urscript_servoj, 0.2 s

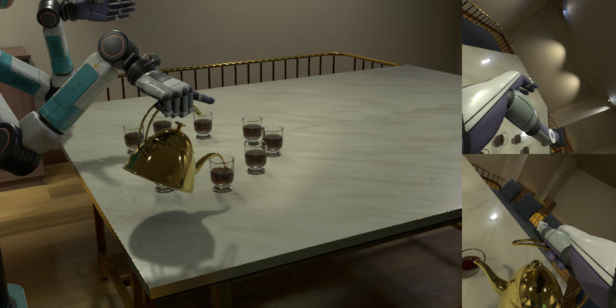R joints 24 58 27 99 21 -91 40, 482 -671 189, 21 -18 -96, 47 -84 26, 0, tips 54 100 78, 21 31 62, 5 27 57, -11 24 49, -26 27 52. L joints 60 10 -27 139 4 -88 128, 525 5 419, 57 -81 17, -82 -55 12, 93, tips 15 10 122, 21 -103 119, 4 -105 123, -13 -106 119, -28 -101 98. Torso joints 253. Camera 86 -1775 521, 39 86 -32, 91 -42 -3
servoj([0.4273, 1.0204, 0.4771, 1.7301, 0.3713, -1.5877, 0.6914]) # right
rq_move(255) # right
set_thumb([0.054, 0.100, 0.078]) # right
set_index([0.021, 0.031, 0.062]) # right
set_middle([0.005, 0.027, 0.057]) # right
set_ring([-0.011, 0.024, 0.049]) # right
set_little([-0.026, 0.027, 0.052]) # right
servoj([1.0403, 0.1675, -0.4749, 2.4265, 0.0720, -1.5295, 2.2386]) # left
rq_move(0) # left
set_thumb([0.015, 0.010, 0.122]) # left
set_index([0.021, -0.103, 0.119]) # left
set_middle([0.004, -0.105, 0.123]) # left
set_ring([-0.013, -0.106, 0.119]) # left
set_little([-0.028, -0.101, 0.098]) # left
set_torso([0.253])

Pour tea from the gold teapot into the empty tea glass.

servoj([0.4388, 1.0298, 0.4651, 1.7260, 0.3766, -1.5989, 0.6899]) # right
set_index([0.022, 0.033, 0.059]) # right
set_middle([0.005, 0.030, 0.055]) # right
set_ring([-0.012, 0.027, 0.047]) # right
set_little([-0.027, 0.028, 0.049]) # right
servoj([1.0384, 0.1696, -0.4724, 2.4274, 0.0735, -1.5281, 2.2384]) # left
